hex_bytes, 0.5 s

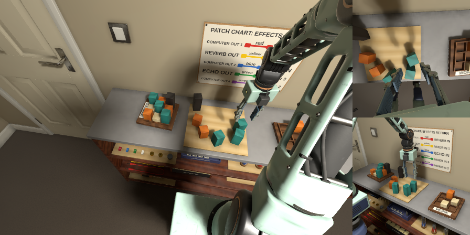R 298 578 429, 0 100 0, 100 0 5, 58. Base. Camera 1569, 0 81 59, 100 0 0

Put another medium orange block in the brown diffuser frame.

81A2318CD7FF80671994A800800800
